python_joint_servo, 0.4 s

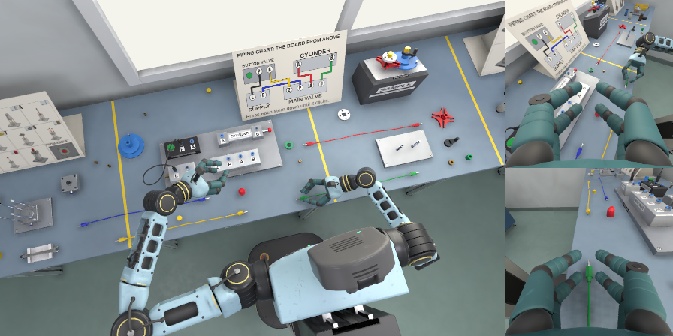R joints -17 29 -9 124 83 -75 20, 310 -60 43, -1 89 -45, 100 0 -1, 18, tips 19 -17 131, 19 17 131, -19 17 131, -19 -17 131. L joints 54 107 -48 130 145 -48 36, 401 235 289, 38 -74 -56, -89 -45 0, 18, tips 19 17 131, 19 -17 131, -19 -17 131, -19 17 131. Torso joints 671. Base. Camera 111 201 1302, 27 -6 -96, -22 -98 0
right.servo_j([-0.297, 0.504, -0.159, 2.160, 1.450, -1.306, 0.341])
right.gripper.move(0.018)
right.move_thumb(0.019, -0.017, 0.131)
right.move_index(0.019, 0.017, 0.131)
right.move_middle(-0.019, 0.017, 0.131)
right.move_ring(-0.019, -0.017, 0.131)
left.servo_j([0.945, 1.876, -0.836, 2.262, 2.522, -0.840, 0.626])
left.gripper.move(0.018)
left.move_thumb(0.019, 0.017, 0.131)
left.move_index(0.019, -0.017, 0.131)
left.move_middle(-0.019, -0.017, 0.131)
left.move_ring(-0.019, 0.017, 0.131)
torso.move(0.671)
base.move(0.000, 0.000, 0.000)

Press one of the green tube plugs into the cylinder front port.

right.servo_j([-0.331, 0.488, -0.166, 2.127, 1.428, -1.262, 0.299])
right.move_middle(-0.019, 0.018, 0.131)
left.servo_j([0.945, 1.875, -0.835, 2.261, 2.521, -0.840, 0.627])
left.move_index(0.019, -0.016, 0.131)
